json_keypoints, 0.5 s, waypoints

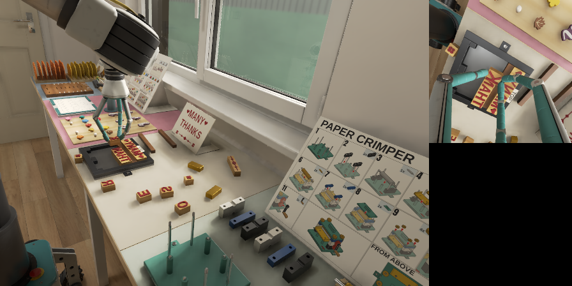R 413 16 64, -1 0 -100, 100 0 -1, 23, tips 0 -37 200, 7 5 200, -7 5 200. Base. Camera 140 -860 495, 56 70 -44, 80 -59 9
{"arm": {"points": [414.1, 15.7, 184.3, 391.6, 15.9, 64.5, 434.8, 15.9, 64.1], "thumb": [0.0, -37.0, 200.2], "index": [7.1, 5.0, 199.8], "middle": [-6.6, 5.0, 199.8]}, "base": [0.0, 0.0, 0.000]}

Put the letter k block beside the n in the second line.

{"arm": {"points": [417.5, 13.1, 152.4, 400.2, 13.6, 32.8, 428.9, 13.2, 32.1], "thumb": [0.0, -24.0, 198.2], "index": [4.1, -3.3, 197.3], "middle": [-3.5, -3.3, 197.6]}, "base": [0.1, -0.1, 0.000]}
